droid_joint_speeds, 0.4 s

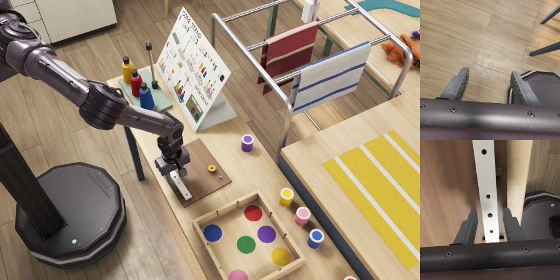R joints 61 80 -113 84 -38 0 15, 307 -522 34, 0 0 -100, -98 17 0, 38. L joints 60 117 -123 120 -5 -8 -104, 229 477 133, 42 0 -91, 0 -100 0, 64. Torso joints 882. Base. Camera -126 -1197 1327, 39 44 -81, 74 -67 0

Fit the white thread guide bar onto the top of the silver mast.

[-0.02, -0.02, 0.00, -0.03, 0.01, 0.02, 0.02, 0.85, 0.00, 0.00, 0.00, 0.00, 0.00, 0.00, 0.00, 0.42, 0.000, 0.000, 0.000, 0.000]
